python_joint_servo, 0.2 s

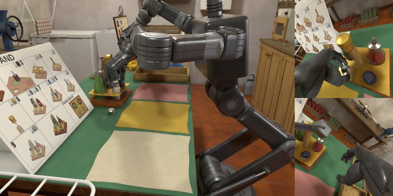R joints 130 32 -96 126 82 -91 102, 420 -80 192, 0 0 -100, 99 -17 0, 46, tips 15 16 124, 24 77 126, 6 77 125, -10 40 66, -22 39 59. L joints 100 37 -87 122 59 -100 111, 474 118 90, 0 -12 -99, -88 -47 6, 26, tips 14 -24 124, 24 -66 125, 5 -64 124, -10 -43 56, -22 -42 51. Torso joints 193. Base. Camera 364 1066 385, -2 -93 -36, -100 3 0
right.servo_j([2.262, 0.557, -1.678, 2.197, 1.423, -1.594, 1.787])
right.gripper.move(0.046)
right.move_thumb(0.015, 0.016, 0.124)
right.move_index(0.024, 0.077, 0.126)
right.move_middle(0.006, 0.077, 0.125)
right.move_ring(-0.010, 0.040, 0.066)
right.move_little(-0.022, 0.039, 0.059)
left.servo_j([1.743, 0.644, -1.514, 2.122, 1.038, -1.752, 1.939])
left.gripper.move(0.026)
left.move_thumb(0.014, -0.024, 0.124)
left.move_index(0.024, -0.066, 0.125)
left.move_middle(0.005, -0.064, 0.124)
left.move_ring(-0.010, -0.043, 0.056)
left.move_little(-0.022, -0.042, 0.051)
torso.move(0.193)
base.move(0.000, 0.000, 0.000)

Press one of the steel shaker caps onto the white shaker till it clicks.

right.move_index(0.024, 0.076, 0.126)
right.move_ring(-0.010, 0.041, 0.065)
right.move_little(-0.021, 0.040, 0.059)
left.gripper.move(0.028)
left.move_thumb(0.014, -0.023, 0.124)
left.move_index(0.023, -0.067, 0.125)
left.move_middle(0.005, -0.066, 0.124)
left.move_ring(-0.011, -0.043, 0.056)
